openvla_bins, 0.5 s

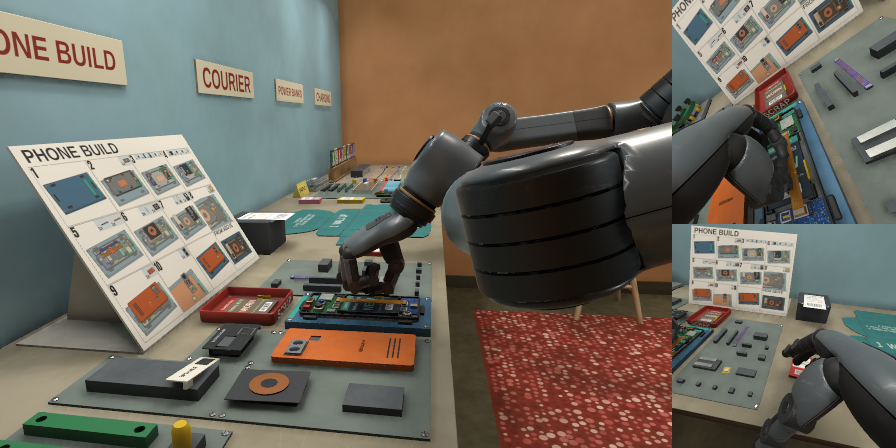R 203 -36 955, -15 94 -30, -94 -4 33, 96, tips 17 -13 122, 29 106 123, 6 107 125, -18 107 121. L 49 108 701, 4 98 22, 100 -3 -3, 0, tips 18 -41 105, 24 -52 106, 6 -44 71, -13 -40 63. Base. Camera 1083, -3 -98 -21

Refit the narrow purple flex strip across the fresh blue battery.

128 128 128 128 128 128 255 128 128 128 128 128 128 128 128 128 128 128 128 128 125 128 128 128 128 1 126 136 132 128 121 132 128 128 132 128 128 132 128 128 128
